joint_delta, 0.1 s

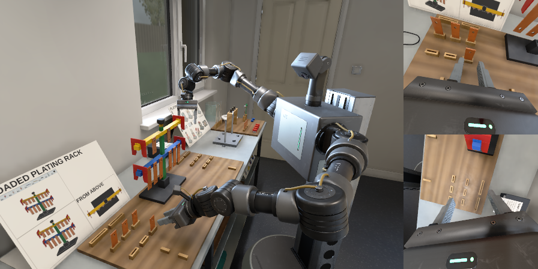R joints 130 44 -125 86 -68 44 50, 561 -338 250, 4 38 -92, 100 -8 1, 76. L joints 88 49 -103 98 -22 -17 98, 695 238 90, 71 -41 -57, -50 -86 0, 31. Torso joints 624. Base. Camera 671 915 654, -14 -92 -36, -99 15 1

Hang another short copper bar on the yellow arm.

R501500500500499500500500 L494505501498505504493500 B500500500
